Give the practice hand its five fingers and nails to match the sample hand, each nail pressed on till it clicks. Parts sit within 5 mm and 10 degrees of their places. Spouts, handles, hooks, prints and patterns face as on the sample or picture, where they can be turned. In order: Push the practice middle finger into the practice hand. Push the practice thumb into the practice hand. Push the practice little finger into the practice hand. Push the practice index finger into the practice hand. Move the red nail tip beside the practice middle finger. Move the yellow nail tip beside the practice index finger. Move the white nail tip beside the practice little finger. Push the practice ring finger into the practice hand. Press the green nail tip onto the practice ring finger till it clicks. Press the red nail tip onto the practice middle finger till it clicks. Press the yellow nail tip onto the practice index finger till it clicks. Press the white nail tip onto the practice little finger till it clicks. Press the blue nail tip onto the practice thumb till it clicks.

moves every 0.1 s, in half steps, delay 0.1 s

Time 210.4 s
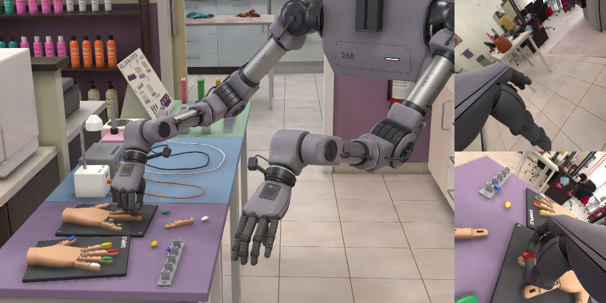C518 R435677677506600500470501405002t515533608i522556610m505544572r489540564l473538558e498618752 L509650564489599491548514587096t515512623i526395624m505394625r484394622l460398603e593619636

R510506474503498476500
R509508476504498480500
R508514485503500489500t500502499i500499500m500500499r500500499
R505518494501500496500t500503499i500498500m500500498r500500498l500501499
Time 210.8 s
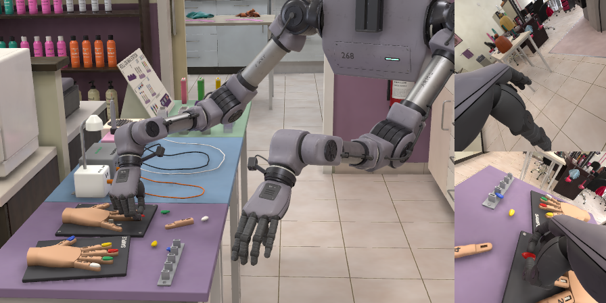C518 R437678672522598502471508405001t516533608i522556609m505544572r489540564l473537558e497620742 L509650564489599491548514587096t515512623i526395624m505394625r484394622l460398603e593619636

R503516501m500500497l500501498
R498510501r500501498
R498506501
R500502500t501502499
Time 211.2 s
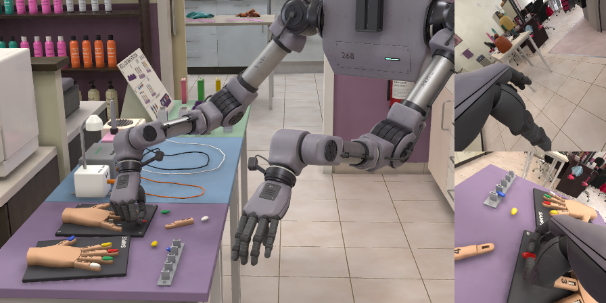C518 R438681672523597502472509405001t515534608i522556610m505544569r489541562l473538556e497620741 L509650564489599491548514587096t515512623i526395624m505394625r484394622l460398603e593619636

Rt501501499m500500501r500500501l500500501
Ri500499499
Rm500500502r500499502
Rl500499501
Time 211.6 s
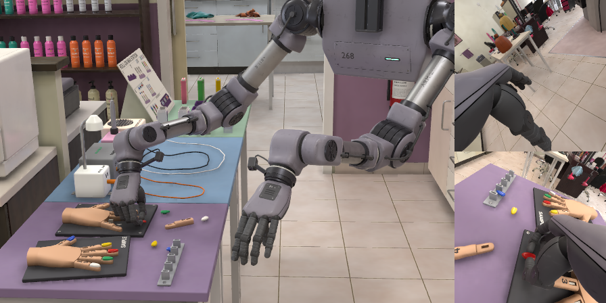C518 R438681672523597502471509405001t515533608i522556610m505544570r489541563l473538557e497620741 L509650564489599491548514587096t515512623i526395624m505394625r484394622l460398603e593619636

R500502500t500501500i500499500
Rm500500501
Rt500502500
hold
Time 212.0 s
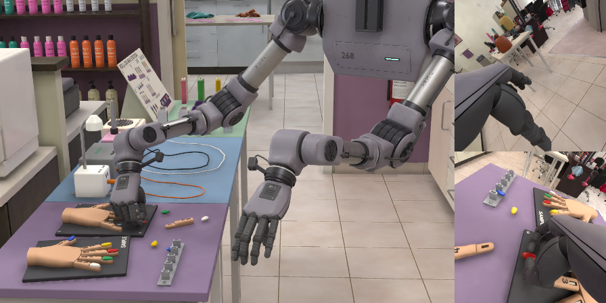C518 R438681672523597502471509405001t515533609i522556610m505544572r489540564l473538558e497621741 L509650564489599491548514587096t515512623i526395624m505394625r484394622l460398603e593619636

hold
Rt500501500
Rt500499500i500499500
Ri500501500
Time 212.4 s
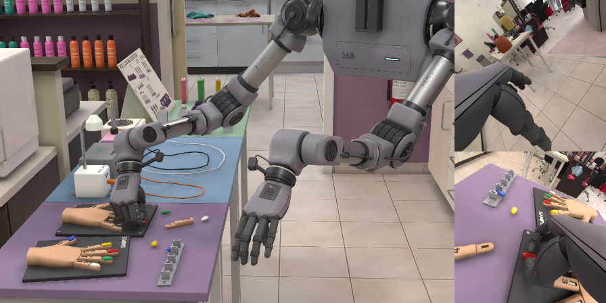C518 R438681672523597502471509405001t515533609i522556610m505544572r489540564l473538558e497621741 L509650564489599491548514587096t515512623i526395624m505394625r484394622l460398603e593619636

Rt500499500
Rt500498500i500502500
Ri500502500
Rt500494500i501505500
